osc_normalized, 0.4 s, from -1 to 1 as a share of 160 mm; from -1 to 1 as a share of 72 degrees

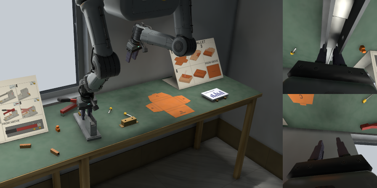R 336 -221 268, 37 -3 -93, -16 98 -9, 42. L 202 174 68, 24 -5 -97, 24 97 0, 24. Base. Camera -1145 941 970, 68 -58 -45, -63 -77 4

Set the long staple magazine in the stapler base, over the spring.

[0.000, 0.000, 0.000, 0.000, 0.000, 0.000, 0.09, -0.002, -0.001, -0.033, 0.000, 0.000, 0.000, 1.00, 0.000, 0.000, 0.000]
